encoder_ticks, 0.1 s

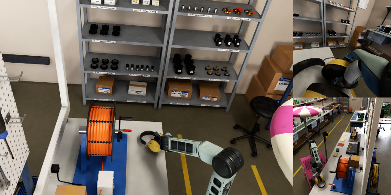R joints 13 -4 7 129 113 -40 -38, 744 -218 57, 52 -5 -85, 1 -100 6, 45, tips 13 7 105, 18 65 106, 3 65 105, -10 66 102, -23 60 92. Camera 95 802 1377, 49 -60 -63, -72 -68 10
2191,2006,2129,3512,3338,1594,1620,45,13,7,105,18,65,106,3,65,105,-10,66,102,-23,60,92

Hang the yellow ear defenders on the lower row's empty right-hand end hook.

2169,1984,2148,3510,3353,1579,1612,31,15,44,95,17,44,100,3,53,102,-11,62,101,-23,60,92
